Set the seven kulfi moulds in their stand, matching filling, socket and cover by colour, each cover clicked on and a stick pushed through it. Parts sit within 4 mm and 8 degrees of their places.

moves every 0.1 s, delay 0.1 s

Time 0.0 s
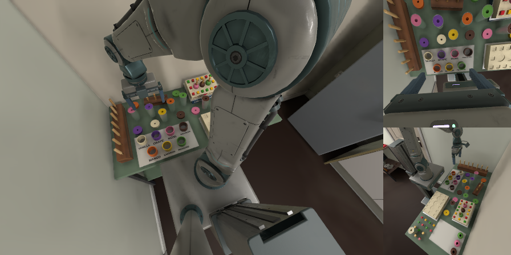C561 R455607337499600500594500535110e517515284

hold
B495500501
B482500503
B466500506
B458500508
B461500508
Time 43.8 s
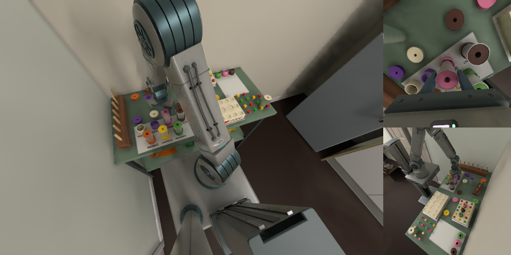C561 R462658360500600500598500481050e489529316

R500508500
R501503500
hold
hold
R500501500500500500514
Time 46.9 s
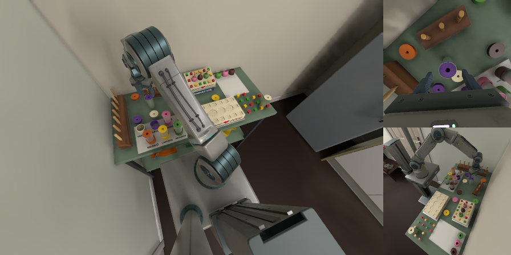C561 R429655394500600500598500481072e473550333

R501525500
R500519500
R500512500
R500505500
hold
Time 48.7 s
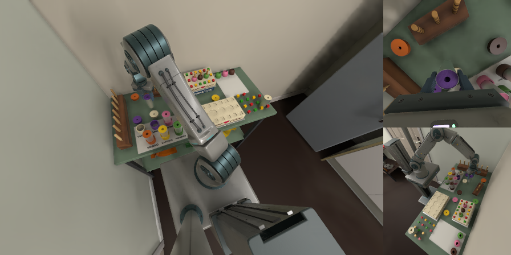C561 R431657387500600500598500481050e474546329

R514487452
R513489456
R510491466
R506494479
R502497491
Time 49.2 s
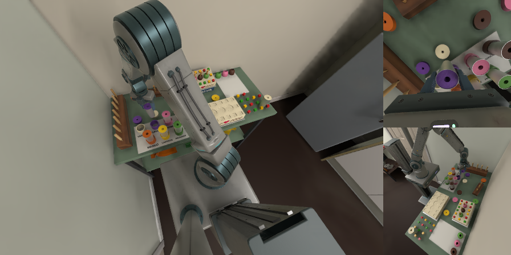C561 R438650364500600500598500481050e481532314

R501499497
hold
hold
hold
R502500493
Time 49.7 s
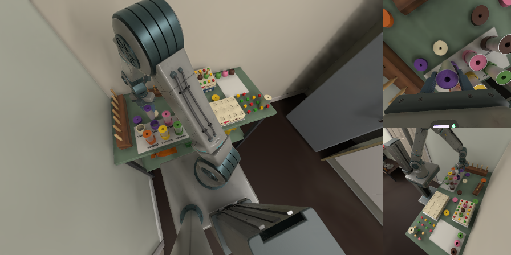C561 R439649361500600500598500481050e482531313

R505502485
R507506479
R507510479
R505513487
R502515495
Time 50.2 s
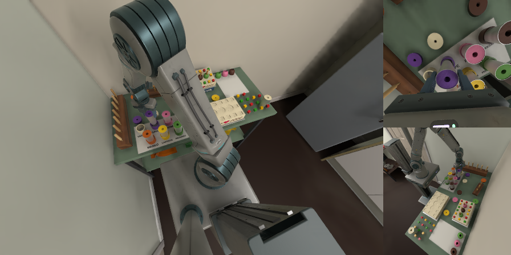C561 R441653353500600500598500481050e483529310

R500520500
R500523501
R500517500
R501509500
hold
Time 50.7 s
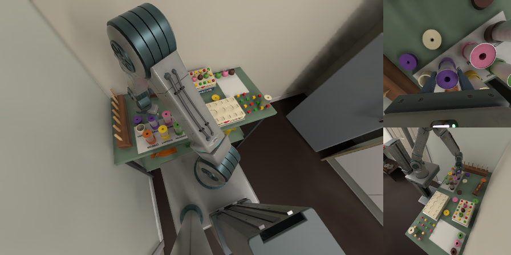C561 R442663352500600500598500481050e478533313

hold
R500501500
hold
R500502500500501500514
hold
hold
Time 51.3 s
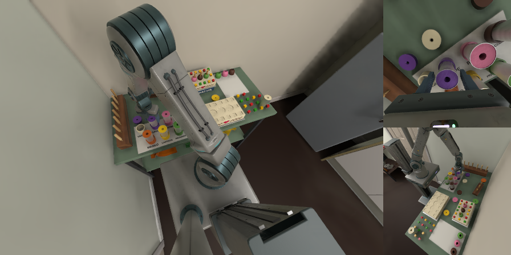C561 R442663353500600500598500480064e477534314

R500499500
R500497500
R500489500
R502478500501500500508
R509464502
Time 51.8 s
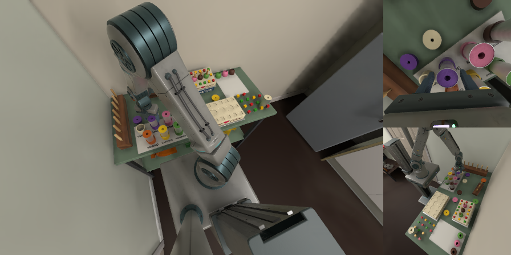C561 R442660352500600500598500480064e478533313

R518456504
R533463507
R546476510
R553488512499500500500
R555495512
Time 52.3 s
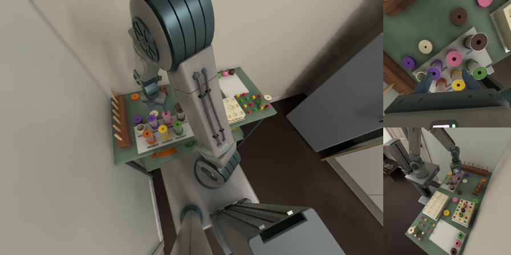C561 R457643356500600501598500480072e493523305

R556500512
R556503513
R555504513
R555504512
R555503512
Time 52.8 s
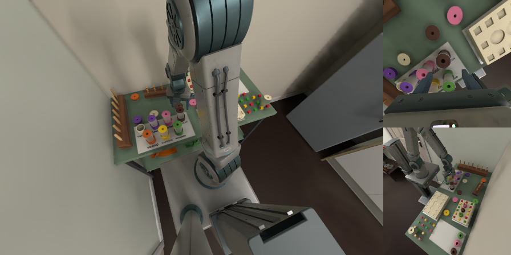C561 R487644363500600500598500480072e505520306

R556503512
R556503513
R555504513
R555504513
R555504512
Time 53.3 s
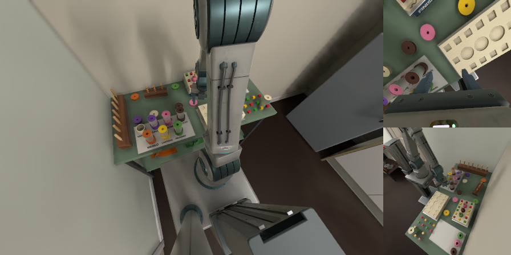C561 R516646369500600500598500480072e514520310

R555504512
R555503512
R556503513
R556504513
R555504513
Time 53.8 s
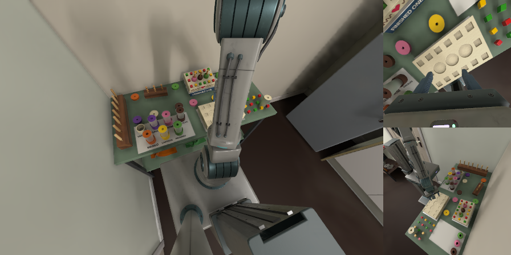C561 R546647376500600500598500480072e523523319

R555504512
R555503512
R555503513500500500500e522515520
R555504513
R555504513
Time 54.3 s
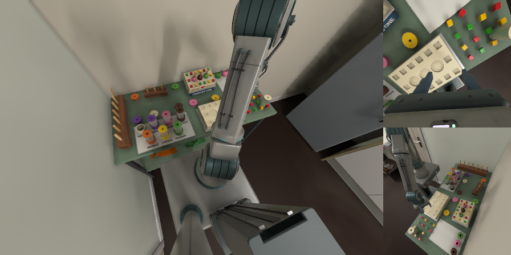C561 R575649383500600500598500481072e535530330

R556504512
R556504512
R555504512
R554503512
R552503512
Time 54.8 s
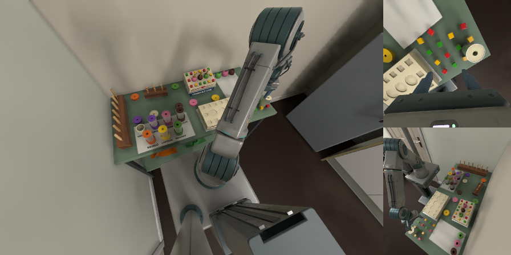C561 R605651389500600500598500480072e551541339

R548503512
R537503509
R523502505
R510500502
hold
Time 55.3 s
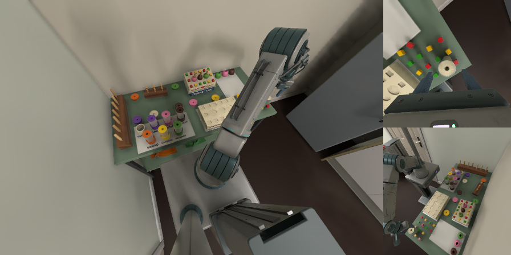C561 R624653393500600500598500480072e564553343

hold
R500500500
hold
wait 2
R499508500
R499517501
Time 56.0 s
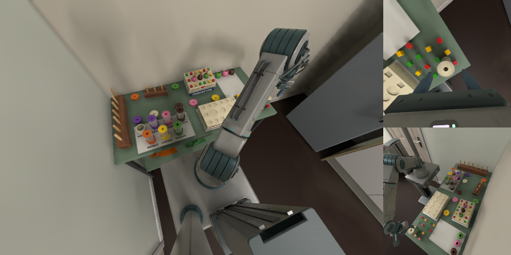C561 R625653394500600500598500480072e565554343

R499524501
R499524500
R499519500
R499512501
R499506501
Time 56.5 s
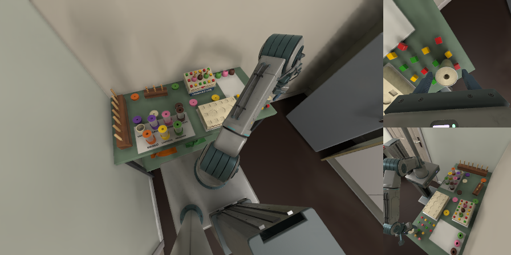C561 R624664394500600500598500480072e567558346

hold
hold
R500499500500500500471
hold
hold
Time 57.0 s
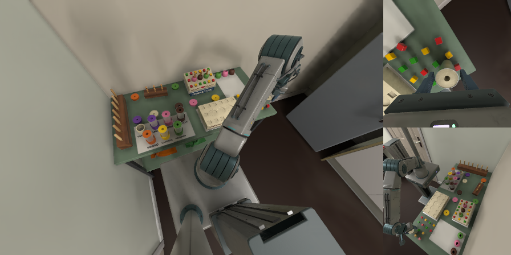C561 R624665394500600500598500480050e567559346

R500500500
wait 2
R499490499500500500490
R495479499
R481470496
R464468492
R454470490
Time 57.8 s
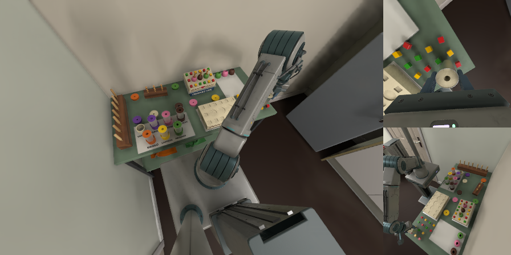C561 R621658393500600501598500480050e563553344

R450475489
R448481488
R447483488
R447484488
R447485489
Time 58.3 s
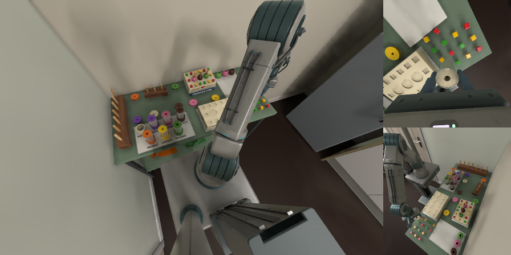C561 R595646388500600501598500480050e546536335

R447485489
R447485489
R447485488
R448485488
R448484489
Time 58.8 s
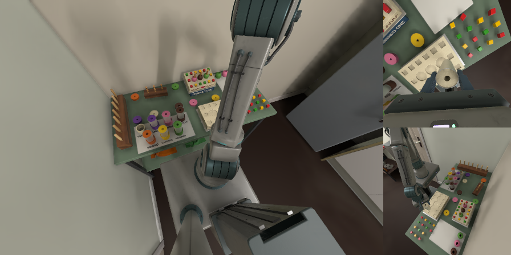C561 R566638382500600500598500480050e531525322

R448484489
R447485489
R447485488
R447485488
R448485489
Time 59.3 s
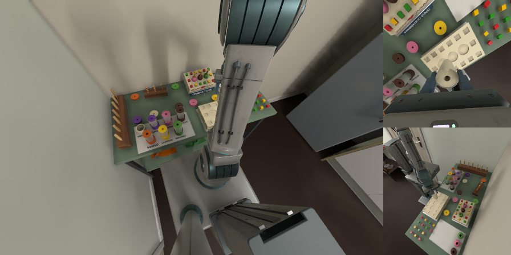C561 R538630376500600500598500480050e522519307

R448485489
R447485489
R447485489
R447485489
R448485489500500500500
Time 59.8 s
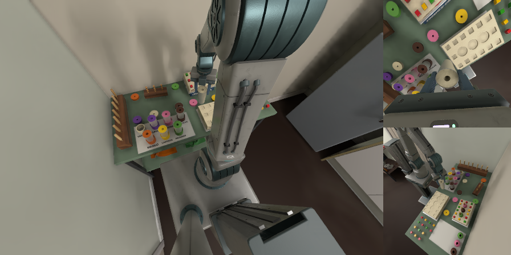C561 R510623370500600500598500480050e519516296

R448485489
R447485489
R447485489
R447485489
R447485489
